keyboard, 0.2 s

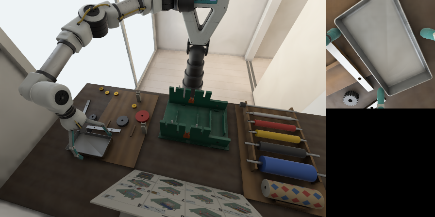R -353 609 321, 0 100 0, -95 0 -30, 154, tips 0 -83 200, 72 42 200, -72 42 200. Base. Camera 644, -3 77 63, 100 4 0

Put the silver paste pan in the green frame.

> f1 x5 thumb 0 4 0 index -6 -4 1 middle 3 -2 0
